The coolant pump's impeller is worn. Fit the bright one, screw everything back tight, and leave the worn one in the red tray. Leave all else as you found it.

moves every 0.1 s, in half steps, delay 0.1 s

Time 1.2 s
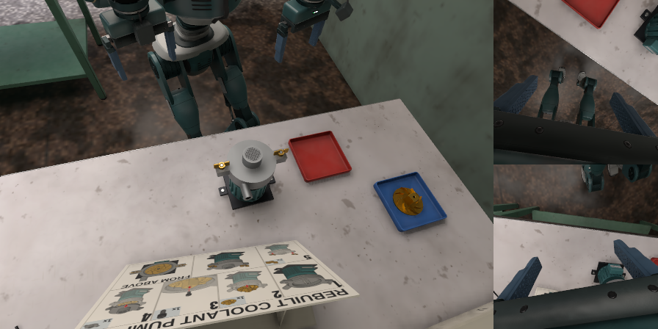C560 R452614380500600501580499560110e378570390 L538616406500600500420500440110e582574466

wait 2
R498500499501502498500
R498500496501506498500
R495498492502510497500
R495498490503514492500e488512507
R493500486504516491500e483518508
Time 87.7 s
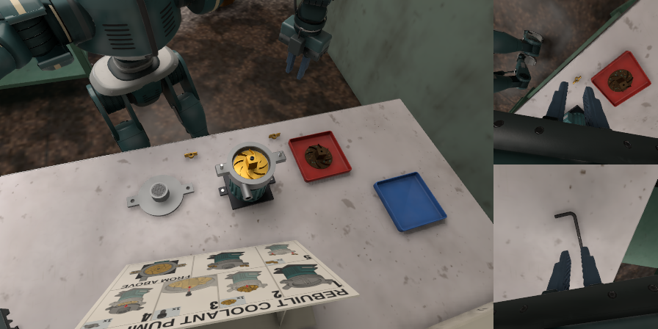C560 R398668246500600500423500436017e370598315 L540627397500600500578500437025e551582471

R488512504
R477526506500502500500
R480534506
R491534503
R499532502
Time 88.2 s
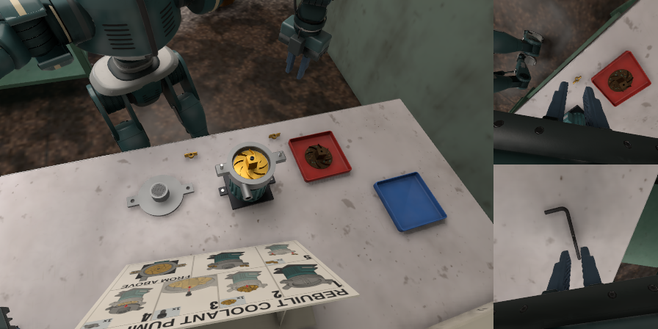C560 R395673247500600500423500437017e368599315 L540627397500600500578500437025e551582471

R500532500
R501532498
R500530500500500500483
R500518500
hold
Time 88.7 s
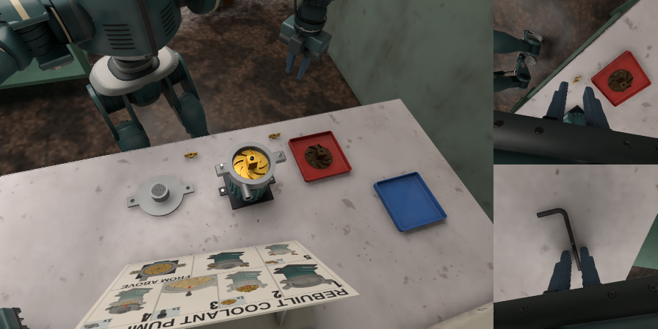C560 R394680247500600500423500437009e369603315 L540627397500600500578500437025e551582471

hold
R498504499 L496500495498504499500
R500482500e500484500 L484494477494522494500e502500501
R502456504500498500500 L466488456489542488500e500488471
R520432518497492498500 L455484442484556485500e499482461
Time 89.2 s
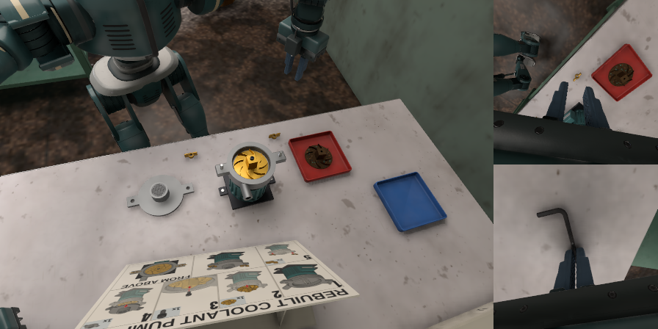C560 R395678247500600500423500436004e369602315 L538627394503600497571496430025e551582470

R536426536493482493500 L448482437480562487500e498482463
R556438553490472489500 L446484436478566490500
R567454565488466485500 L446482433477566492500
R574462570487462484500 L444482432474564495500
R576464571488460482500 L441480433473564497500
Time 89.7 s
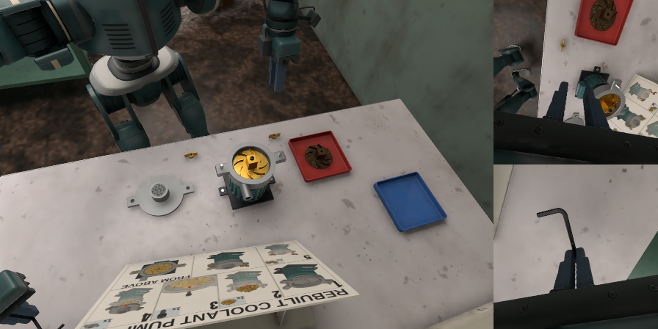C560 R407662260510599492438500421004e356592320 L524622378506597475521475405025e551579461

R576464571489460481500 L440482435474564500500
R574464573491462480500 L439482436473564504500e500510471
R576462574493462478500 L436482437474566507500
R578462575494460480500 L436480437475566510500
R577464576494460480500 L435480438478564512500
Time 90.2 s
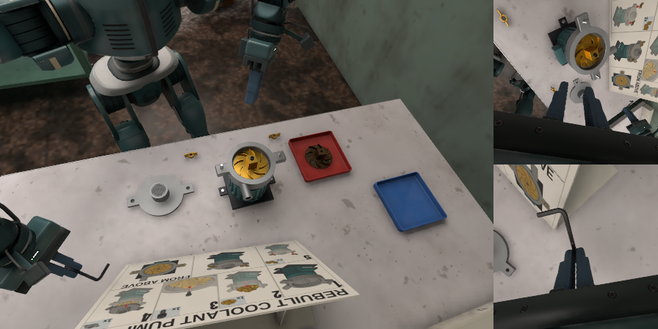C560 R427652279530595490470500405004e347592324 L507617361483588456467453418025e551582452

R577464576497462479500 L437480442478562515500
R574462577498462477500e507494497 L442482450481558514500
R576462578500460478500e510488495 L452486459484548513500
R576462578501460477500e517488492 L470492476490528508500
R576462578503462478500
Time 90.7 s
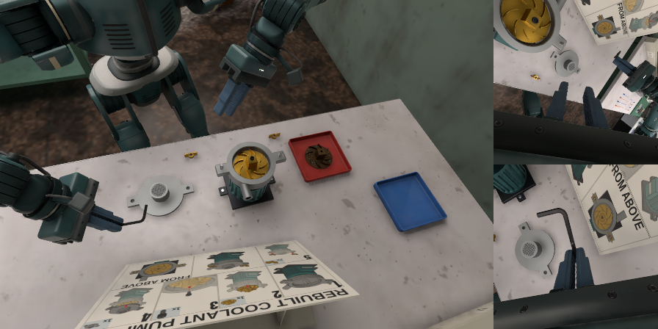C560 R446643300549587502504500400004e348591324 L493612348451577459441436451025e549589438

R575460580504462479500 L498498499500502500500
R573462581506460480500
R573464581507460478500
R573468581509462479500
R576476581511462479500e560502477
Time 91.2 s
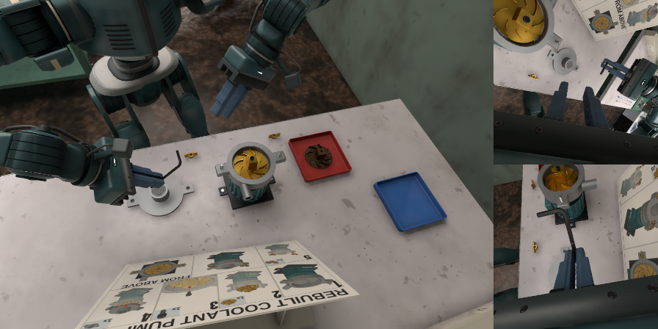C560 R464634319560577522536500407004e357589320 L492612347450577460440436452025e549590436

R575488575510462480500e567506477
R565498562510470485500
R547504545508478488500
R525502524504488493500
hold
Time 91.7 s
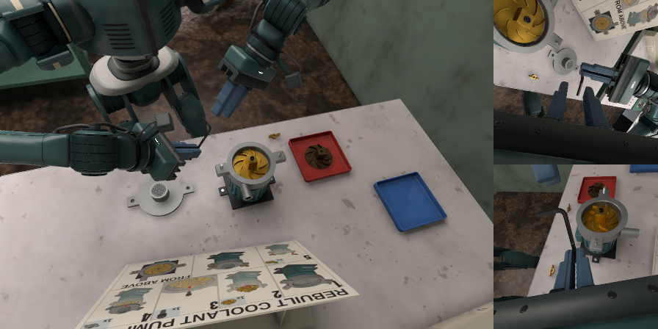C560 R482631337560565547562500421004e373592315 L492612347450577460440436452025e549590436

hold
hold
hold
L489510491
R500500500 L477520480502498501500
L472530477
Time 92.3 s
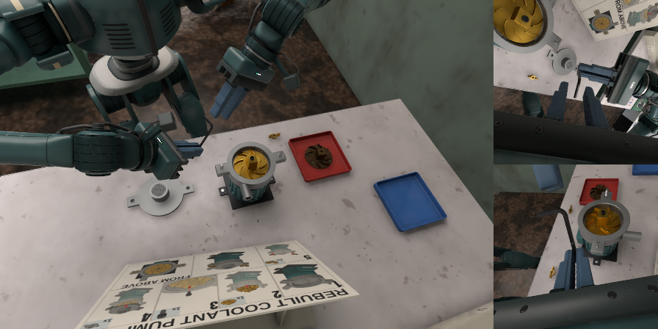C560 R482631337560564548562500422004e374592315 L491614346450577460440436452025e549590435

L475532479
L479532484
L483528486
L488516492
L495506497
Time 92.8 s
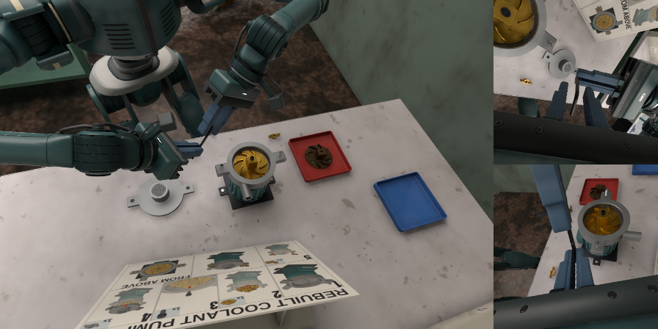C560 R482631337560564548562500422004e374592315 L485621341450577460441436451025e547593430

hold
L500500500500500500476
hold
hold
hold
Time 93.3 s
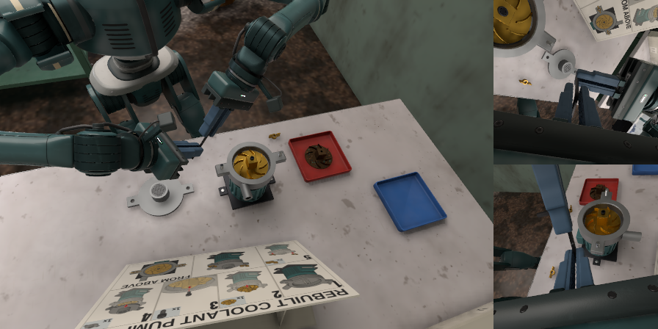C560 R482631337560564548562500422004e374592315 L485621341450577460441436451006e546593429

hold
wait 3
R500500500500500500518
hold
hold
hold
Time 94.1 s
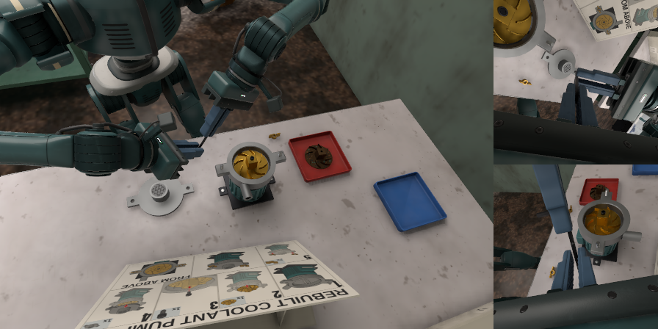C560 R482631337560564548562500422013e374592315 L485621341450577460441436451005e546593429

hold
hold
R493494496 L505492503
R483482486 L518480509e505486515
R474472481 L526476508502486497500
R474472481 L529484500508462491500
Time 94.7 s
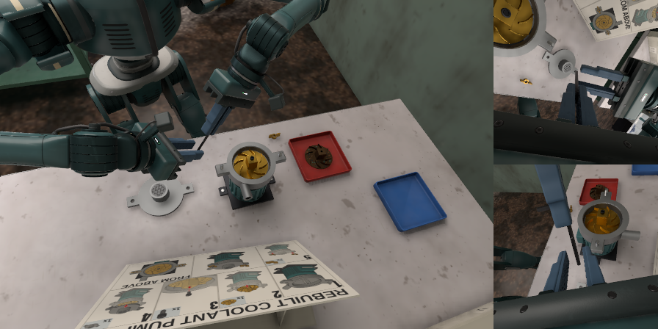C560 R480629336560564548562500422022e372592315 L487620342450577460441436451005e547592430

R481480485 L529492493513442487500
R491490492 L528498490516436487500
L527500491519434489500
L526502493520434491500
L526502493520432494500e468448476
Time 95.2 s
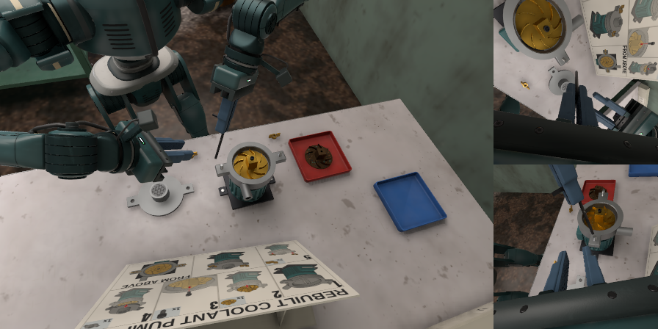C560 R477625333560564548562500422022e369591316 L494618341479586453466449421005e544579431

L526502493521432497500
L525500495520434499500
L524500496522434500500
L523500498521434504500
L520500499520434506500
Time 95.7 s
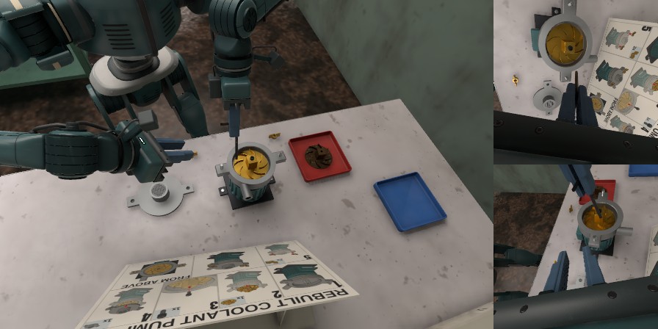C560 R477625333560564548562500422022e369591316 L501618339506594467518466408005e535569423

L520502499519434508500
L517500497518434509500
L517500497516434513500e473496473
L515500495515434514500
L515498495511434517500
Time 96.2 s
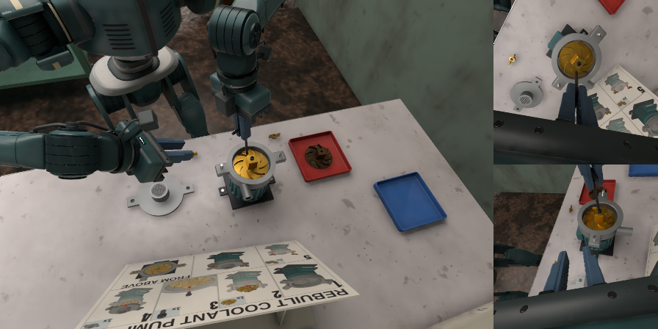C560 R477625333560564548562500422022e369591316 L505618339511599490571485431005e527567414

L512500496510434518500
L509500497507448514500
hold
L501500498501494503500
hold
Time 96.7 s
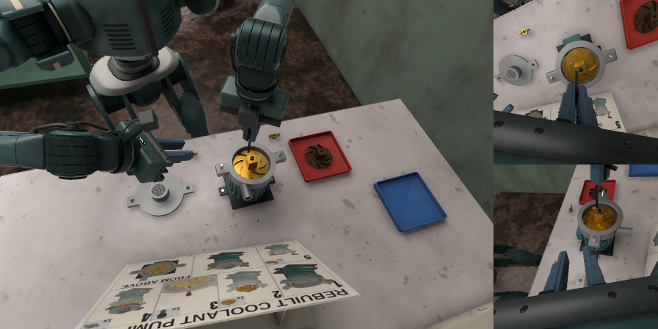C560 R477625333560564548562500422022e369591316 L508618338501600501596500471005e525569410

hold
L508510498
L514518497499500497500
L514522497
L508520498
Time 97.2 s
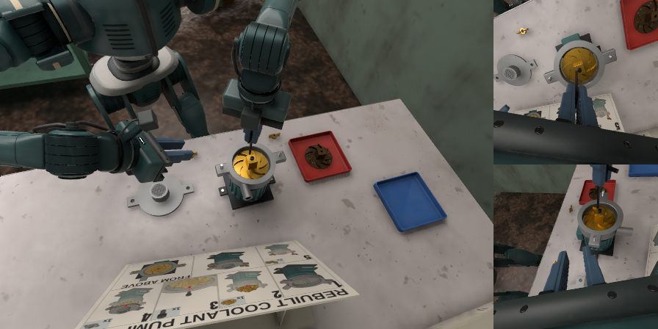C560 R477625333560564548562500422022e369591316 L509620337501600501596500471005e525570410

L504518501
L502514501500502500500
L499510502502516501500
L499510502503530499500
L499510502503538499500
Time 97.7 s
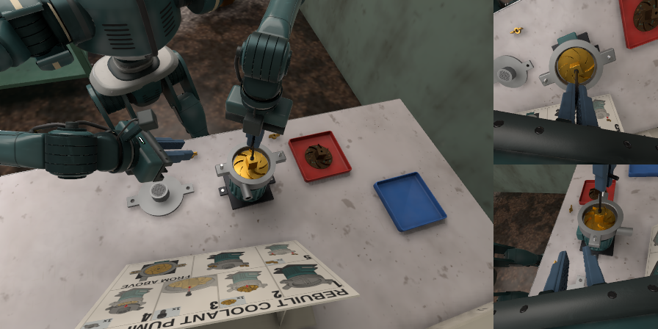C560 R476625333560564548562500422022e369591316 L510623337501600500594499467005e526571410

L499510502502542501500
L499510502502542501500
L499510502502542501500
L499510502503542499500
L499510502502542501500
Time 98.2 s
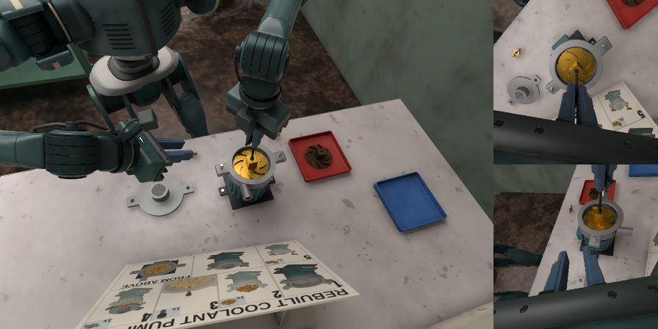C560 R476625333560564548562500422022e369591316 L510623337501600500577499436005e527573410

L498510503502540501500
L498510503500540500500
L498510503502542501500e503502502
L499510502502542501500
L499508502502542501500
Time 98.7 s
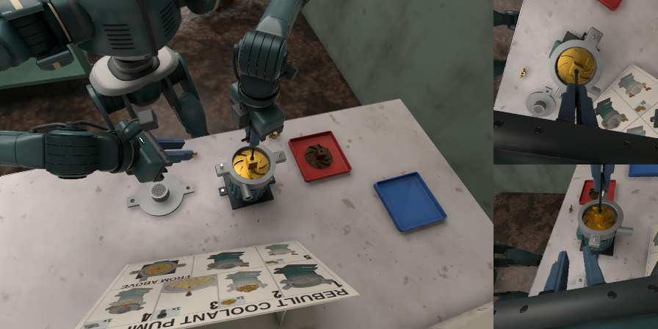C560 R476625333560564548562500422022e369591316 L510623338501600499549498413005e528574411

L499504502502540501500
L499504502502540501500
L499504502500538500500
L499504502500526500500
hold
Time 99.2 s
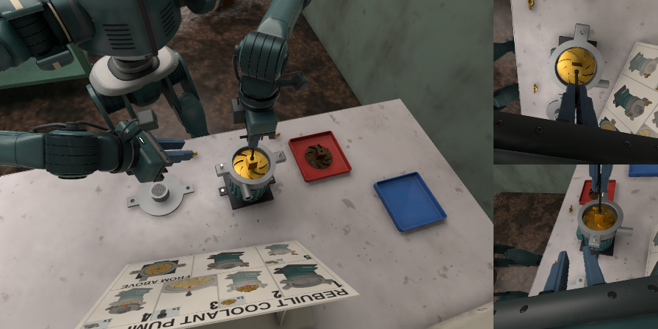C560 R477625333560564548562500422022e369591316 L510623338501600499516499401005e529575411

hold
L499504502501518498500
L499504502501534498500
L499504502502542501500
L501504503502542501500
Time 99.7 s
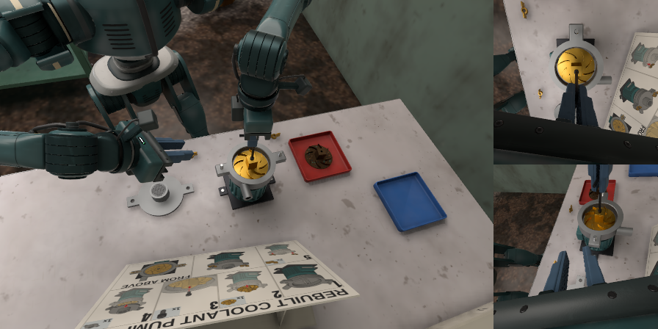C560 R476625333560564548562500422022e369591316 L510623338501600499502499400005e529575411

L498504503500542500500
L498504503500542500500
L498504503500544500500
L501504503500544500500
L501504503500544500500
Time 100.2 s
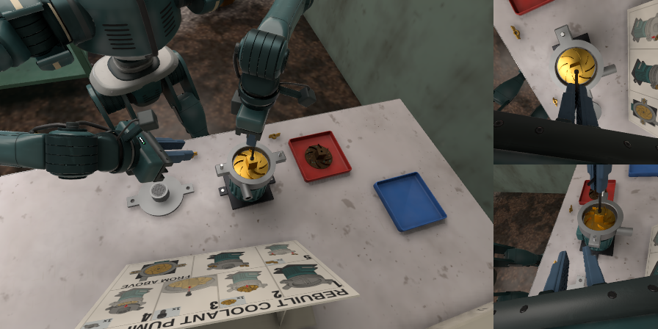C560 R477625333560564548562500422022e369591316 L510623339501600499468499405005e530577411

L501504503502540501500
L499504502500528500500
L499504502500514500500
hold
hold
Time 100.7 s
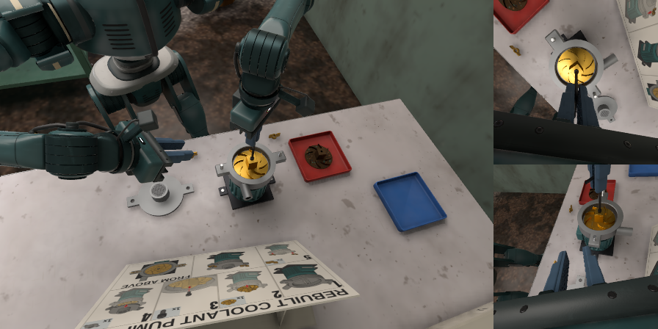C560 R477625333560564548562500422022e369591316 L510623339500600499446499416006e531578411

hold
L499504502500494500500
L499504502500482500500
L498504499500476500500
L498504499500476500500
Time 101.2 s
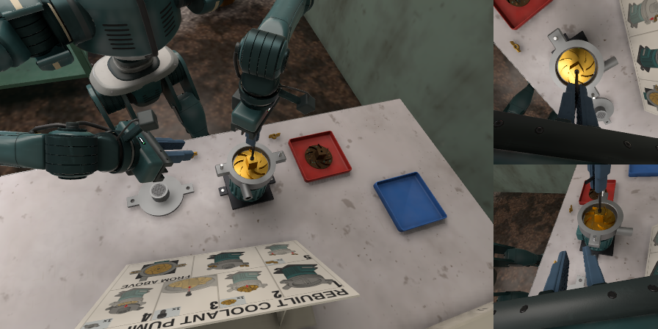C560 R477625333560564548562500422022e369591316 L510624339501600499454500411005e531577411

L498504499500474500500e497492501
L498502499500474500500
L497488501500482500500
L493474503499496502500
L478472505483516508500
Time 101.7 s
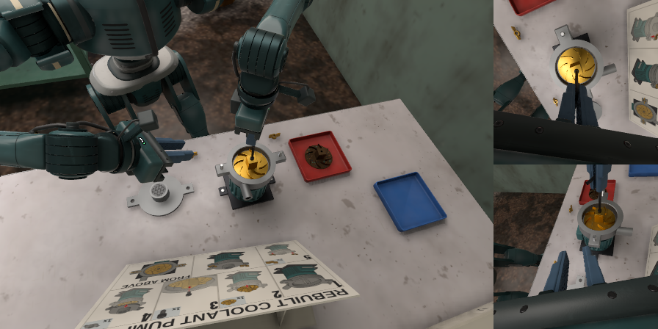C560 R477625333560564548562500422022e369591316 L509622339501600499471499404005e530576411

L463482505466532516500
L455492507460538521500
L451496506459540526500
L447496508460542529500
L447494511460542531500
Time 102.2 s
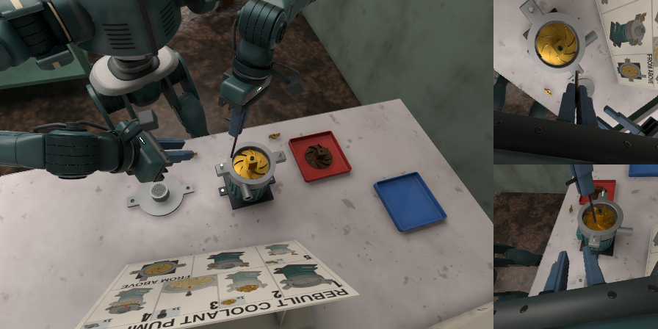C560 R477625333560564548562500422022e369591316 L499619340481594471448465422005e539579422

L447498511465542535500
L448502507472538532500
L456514498482522520500
L468522491493508507500
L481518492499502502500
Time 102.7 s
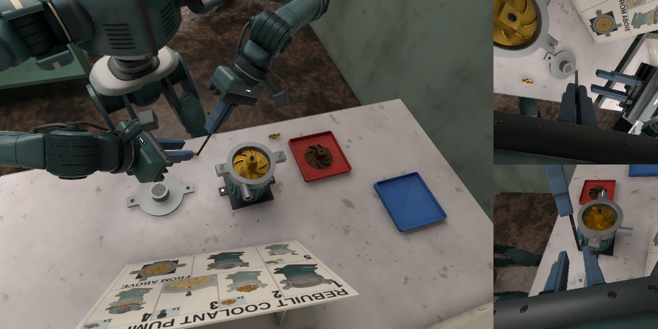C560 R477625333560564548562500422022e369591316 L487620342450577460441436451005e547594430

hold
hold
hold
R513516509501498498500
R527530518501498496500 L500500500
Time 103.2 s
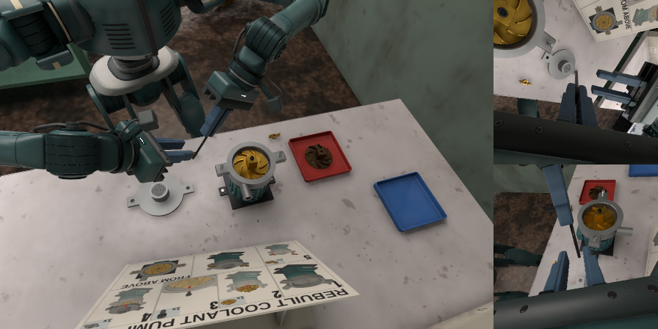C560 R477625333560564548562500422022e369591316 L485621341450577460441436451005e546595429

R530532520499498497500
R524524518
R514514512
hold
hold
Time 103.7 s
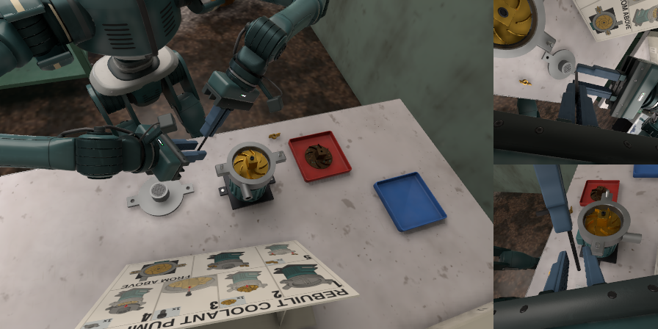C560 R482631337560563548563499423022e374593314 L485621341450577460441436451005e546595429

R499500497500500500478
hold
R500500500
hold
hold
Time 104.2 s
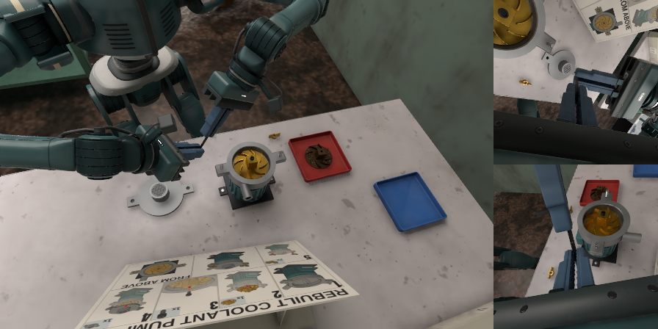C560 R482631337560563549563499423005e374593314 L485621341450577460441436451005e546595429

hold
hold
hold
L500500500500500500519
hold
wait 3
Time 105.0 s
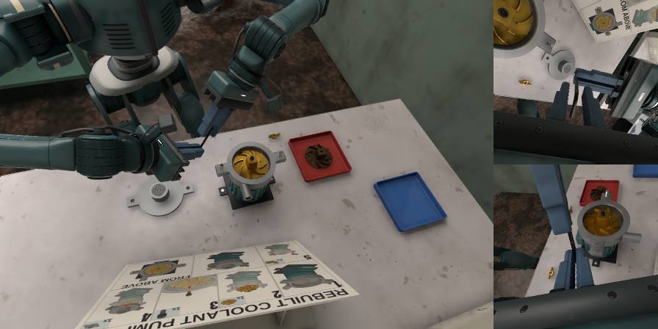C560 R482631337560563548563499423004e374593314 L485621341450577460441436451024e547595429

hold
R489504491 L507490507
R469512475 L521470519e507482522
R450522453498510503500e450506510 L545460534504492498500
R434530433492526512500e436492518 L569468552508480491500
R428532420488538518500 L583482566513468487500
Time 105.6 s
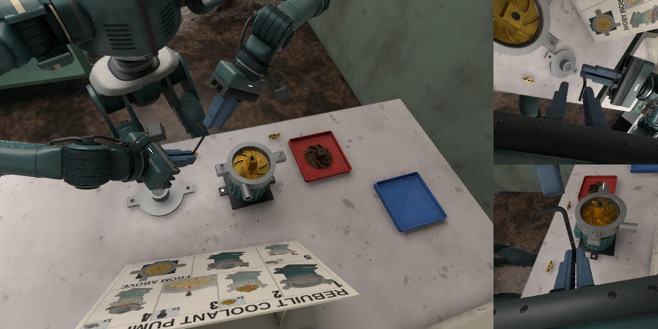C560 R477634332561564547561499421004e369595315 L490616345452578459441437449024e548592433

R424534415487542523500 L591494574517460485500
R423534414489544524500 L593504573523456484500
R423534414492544523500 L593512573524456485500
R422534415494544524500 L587530571523456486500e504490563
R422532415495544526500e470496516 L575556564525456488500
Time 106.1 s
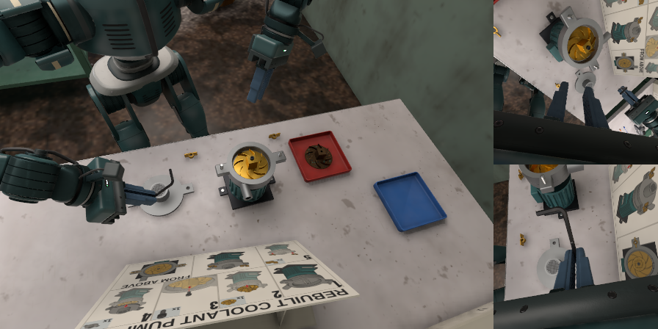C560 R457643310559579517529499404004e353594321 L513615363477589460457454422024e552586453

R422532415498544525500e477496514 L560582551525456490500
R419532416501544524500e481498511 L542600537526456493500
R418534418501544524500 L529610529528456494500
R419530419502544525500 L522610524528456497500
R418532420505544525500 L521610523527456499500
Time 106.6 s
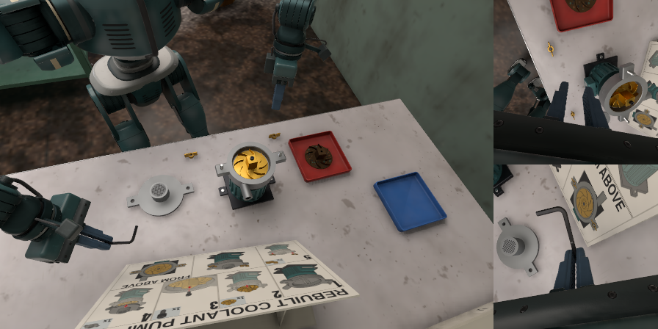C560 R437651288543590495490500401004e346593325 L528636375497597477490476403024e553589459

R420532421508544524500 L521608523526458500500
R419530423508542524500 L516596523523462501500
R421530424509542523500e529490485 L512576518518470502500
R419530426512542522500 L508548510511480502500e499510487
R419528426513544520500 L504522505
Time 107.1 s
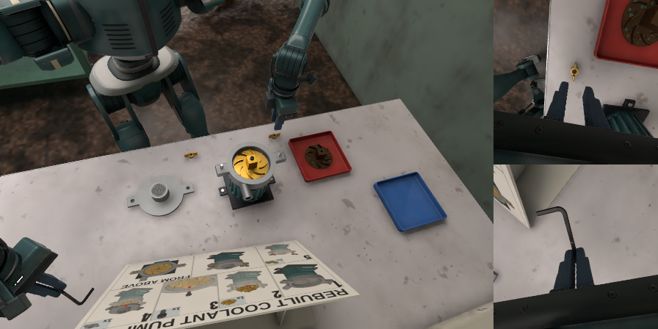C560 R415660267519598490452500412004e350593323 L532662381501600498525498403024e554597453

R423530431514542519500
R431534438513540516500 L500498500500500500500
R448538452511530512500
R469542468507516507500
R483542482
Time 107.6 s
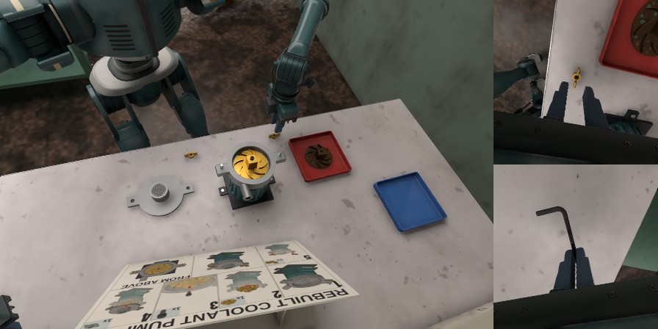C560 R397668250501600499424500435004e364596317 L533665381500600500529500404024e553597453

R494544491500502500500
R498546496
R500544500
R500532500
R501516498
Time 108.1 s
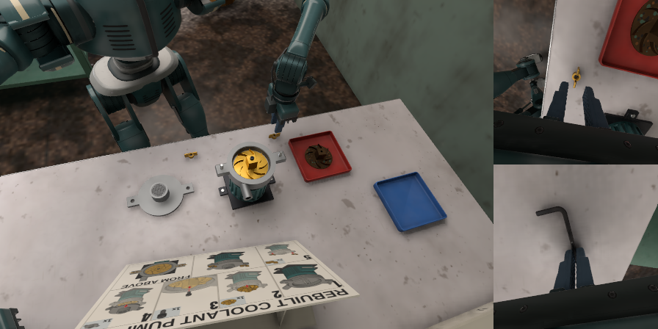C560 R394680247500600501422500437004e370603315 L533665381500600500529500404024e553597453

hold
hold
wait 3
L499500494
hold
L501502496
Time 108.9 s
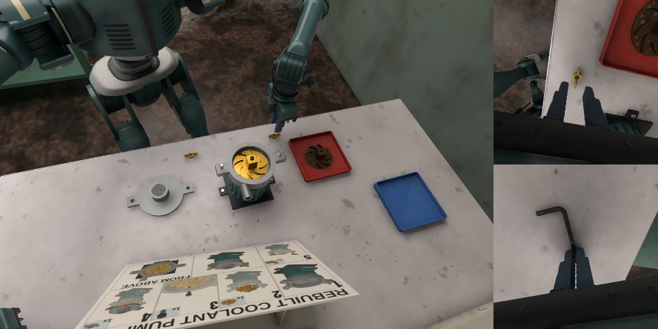C560 R394680247500600500422500437004e370603315 L533665381500600500529500404024e553597452

hold
hold
R501512498500498500511
hold
hold
